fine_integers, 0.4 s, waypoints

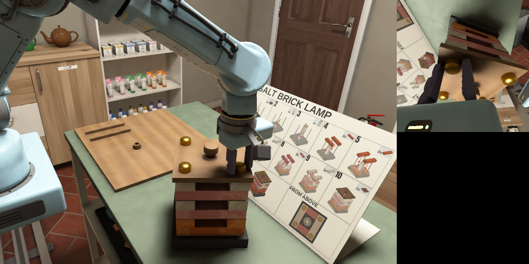R 465 -365 206, -1 0 -100, -100 4 1, 33. Base. Camera 118 -741 544, 51 73 -46, 83 -56 2
46493,-36542,20627,21733,-22608,-45,3317,0,0,0

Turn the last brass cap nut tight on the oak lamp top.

46532,-37001,20523,24917,-19043,-38,3316,-1,16,0
